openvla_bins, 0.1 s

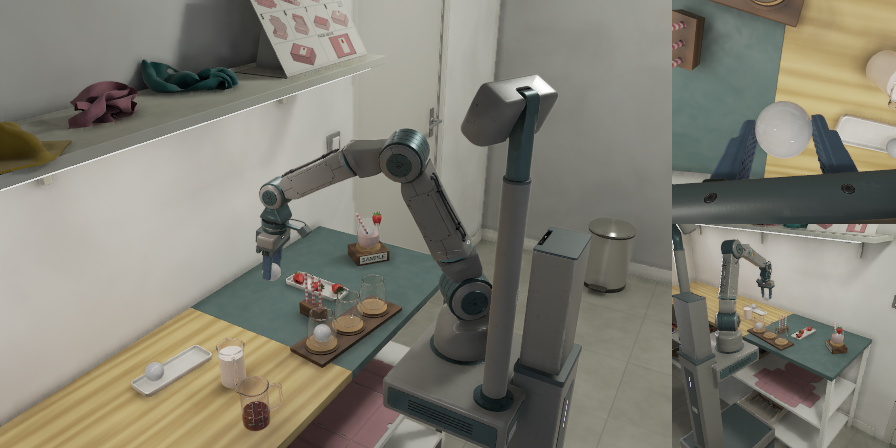R -170 121 1631, -11 89 45, -34 39 -85, 47. Base. Camera 1015, -2 -91 -42

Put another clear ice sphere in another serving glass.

145 125 136 127 133 128 99 128 128 128
